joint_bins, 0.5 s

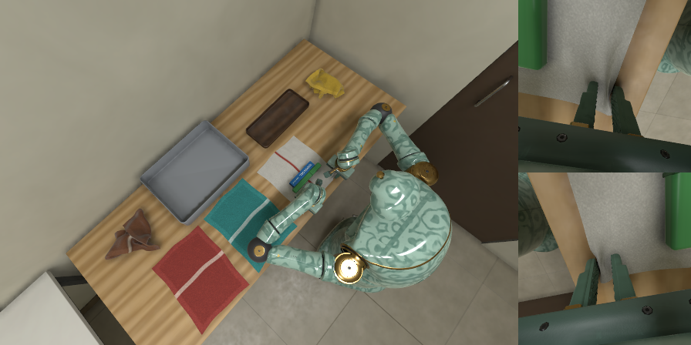R joints 112 31 -81 132 -126 119 -30, 418 -89 13, 1 1 -100, 100 2 1, 18. L joints 113 38 -81 135 -125 120 -33, 419 126 13, 0 2 -100, -100 0 0, 19. Torso joints 90. Base. Camera 379 428 1180, 25 -22 -94, -72 -70 -2

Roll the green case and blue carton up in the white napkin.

129 128 128 126 129 128 126 12 128 129 128 126 128 127 126 15 128 128 128 128
